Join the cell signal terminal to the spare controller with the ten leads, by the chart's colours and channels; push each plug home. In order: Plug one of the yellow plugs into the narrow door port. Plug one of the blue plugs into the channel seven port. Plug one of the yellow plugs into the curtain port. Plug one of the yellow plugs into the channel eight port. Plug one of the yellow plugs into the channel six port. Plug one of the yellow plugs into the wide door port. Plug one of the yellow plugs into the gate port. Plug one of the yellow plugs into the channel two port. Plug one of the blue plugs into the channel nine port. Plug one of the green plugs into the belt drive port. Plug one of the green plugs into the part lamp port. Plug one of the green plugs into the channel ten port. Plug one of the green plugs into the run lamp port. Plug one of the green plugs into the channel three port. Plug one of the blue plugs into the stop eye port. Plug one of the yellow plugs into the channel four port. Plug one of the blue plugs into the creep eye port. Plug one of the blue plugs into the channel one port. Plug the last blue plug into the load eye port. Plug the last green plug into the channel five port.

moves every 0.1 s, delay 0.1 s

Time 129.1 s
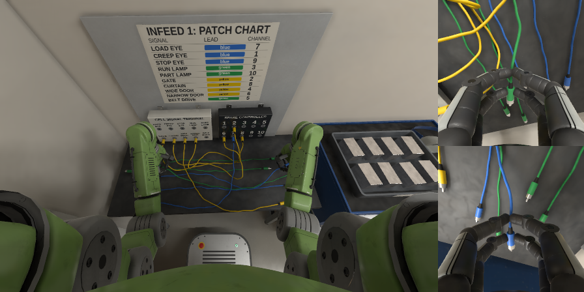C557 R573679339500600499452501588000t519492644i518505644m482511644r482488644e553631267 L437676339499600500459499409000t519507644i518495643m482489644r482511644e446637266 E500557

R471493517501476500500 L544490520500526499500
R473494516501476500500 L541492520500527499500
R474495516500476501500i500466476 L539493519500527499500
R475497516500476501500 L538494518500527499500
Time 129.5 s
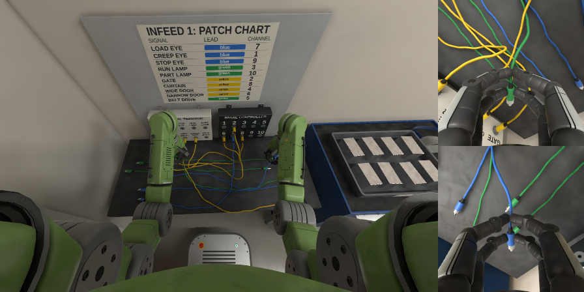C557 R561677347500600499425501566000t519492644i518505644m482511644r482488644e550629272 L454673348499600499428499431000t519507644i518495643m482489644r482511644e450634275 E500557

R476496516500475501500 L538495518501526499500
R476496515500475500500 L537495518501526499500
R476496515501476500500 L537495518501527499500
R476497515501476501500 L537494518501526500500
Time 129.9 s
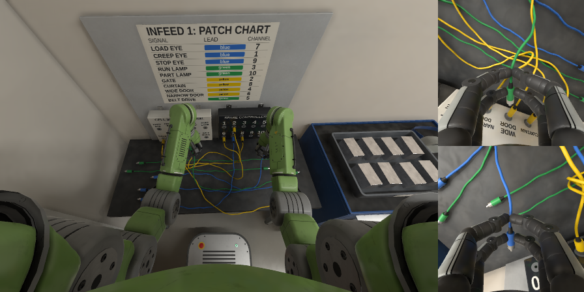C557 R550675355500600500405501531000t519492644i518505644m482511644r482488644e548626278 L472671357499600500405499468000t519507644i518495643m482489644r482511644e455630283 E500557

R476497515500476501500 L535495518501525500500
R479499517500478500500 L528503515500521499500
R482501518501481500500 L518512512500515499500
R488504517501487501500 L508517508501509499500
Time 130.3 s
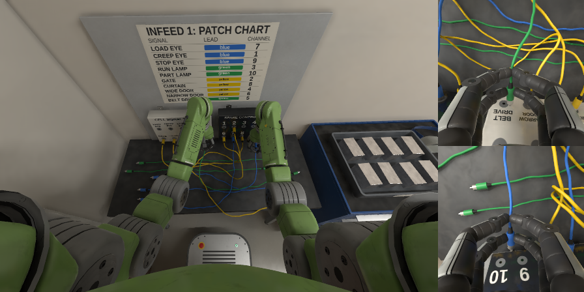C557 R542676362500600499400500501000t519492644i518505644m482511644r482488644e545623285 L483674363499600499400499495000t519507644i518495643m482489644r482511644e461626290 E500557

R495505514501493500500 L501516505501504499500
R499504508 L498510501
L499503499501500500500
hold
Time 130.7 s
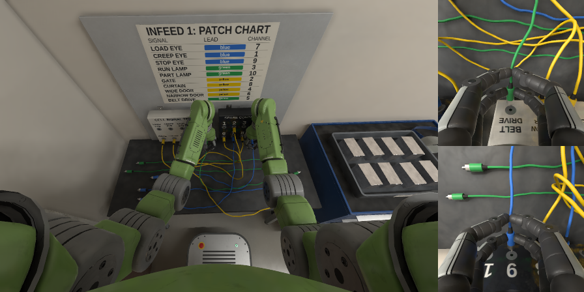C557 R541678366500600500400500497000t519492644i518505644m482511644r482488644e545622289 L483677364500600500400500497000t519507644i518495643m482489644r482511644e461627290 E500557

R500498498
hold
L499500499
hold
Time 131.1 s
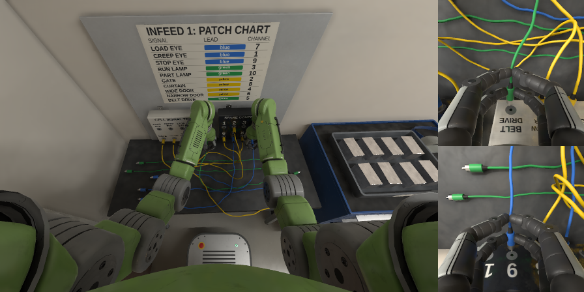C557 R541677366500600500400500498000t519492644i518505644m482511644r482488644e544622289 L483677364500600500400500497000t519507644i518495643m482489644r482511644e461628291 E500557

L498500499
hold
hold
hold
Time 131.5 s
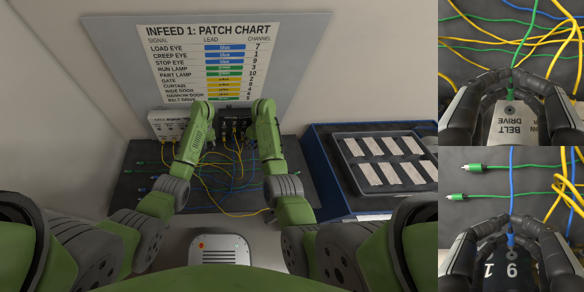C557 R541677366500600500400500498000t519492644i518505644m482511644r482488644e545622289 L482678364500600500400500497000t519507644i518495643m482489644r482511644e461628290 E500557

R499499501 L500499501500499500500
R498499504 L500499504500498500500
R499499505 L499499505
R500500505 L499499504
R500500504 L499499503
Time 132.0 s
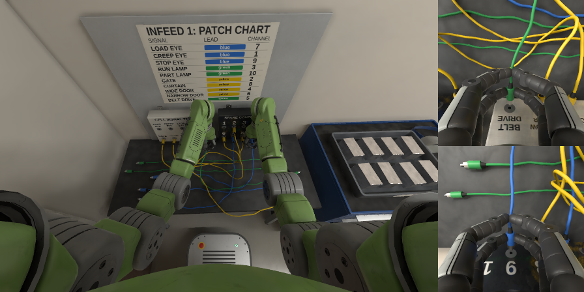C557 R541677368500600500400500498000t519492644i518505644m482511644r482488644e544622291 L482677366500600500400500495000t519507644i518495643m482489644r482511644e461627292 E500557

R499498504 L500499504
R499498504 L500498505
R499499506 L499499506t499476485i500532477m500529481r500470480
R499498507 L499499506
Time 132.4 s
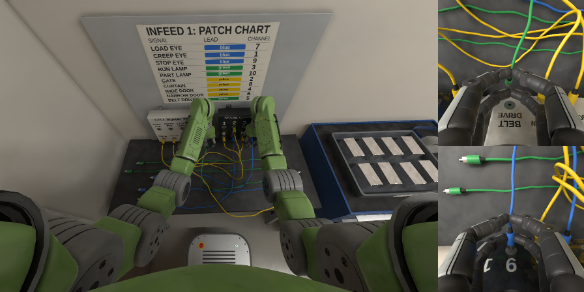C557 R541677370500600500400500498000t519492644i518505644m482510644r482488644e544621293 L482677368500600500400500495000t519507644i518495643m482495641r482504642e462625295 E500557

R499498509e500489509 L499499507e501498505
R499498510 L499500507i500533477m500530480r500469479
R500497511501499500500 L499499507
L499500505
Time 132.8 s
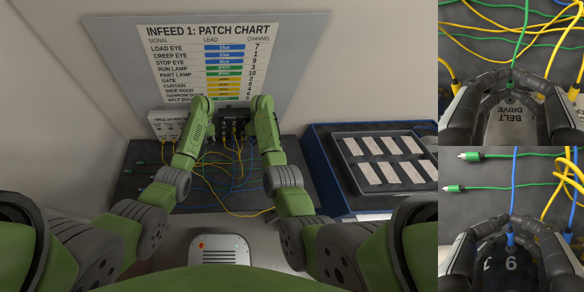C557 R541678373500600499400500498000t519492644i518505644m482510644r482488644e544618297 L482677372500600500400500495000t519507644i518495643m482495642r482504642e462624299 E500557

L500500501t499475485
R500498502 L500501496i500533476
R500498498 L500501492m500531479r500469478
R500498498
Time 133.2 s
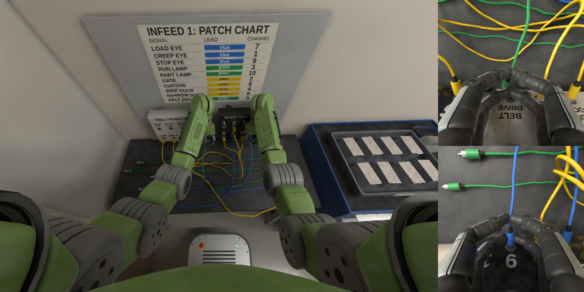C557 R541677372500600499400500497000t519492644i518505644m482510644r482488644e544618296 L482677371500600500400500495000t519505644i518496643m482495642r482504642e462625297 E500557

R499498498 L500499496
hold
hold
Rr500539475
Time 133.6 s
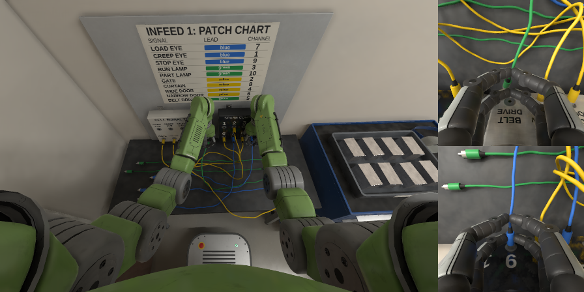C557 R541677371500600500400500497000t519492644i518505644m482510644r482488645e544619294 L482677369500600500400500495000t519505644i518495644m482495642r482504642e462626295 E500557

L499499499
hold
hold
L500498499
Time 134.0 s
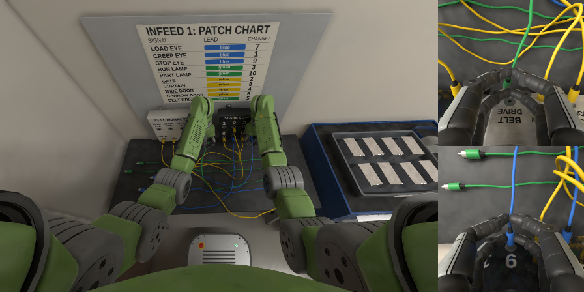C557 R541677371500600500400500497000t519492644i518505644m482510644r482488645e544619294 L482677369500600500400500495000t519505644i518495644m482495642r482504642e462626295 E500557

hold
hold
hold
hold
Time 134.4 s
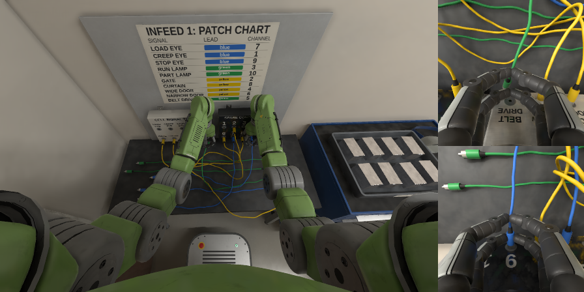C557 R541677371500600500400500497000t519492644i518505644m482510644r482488645e544619294 L482677369500600500400500495000t519505644i518495644m482495642r482504642e462625295 E500557

Rt500522487i500470479m500466479r500536478 L499499498
Rt500510495i500485492m500481491r500521490
Rt500496501i500505501m500499500r500502500
Rt500491502i500513503m500507502r500495502
Rt500490502i500514503m500508502r500495501
Rm500507501r500495501
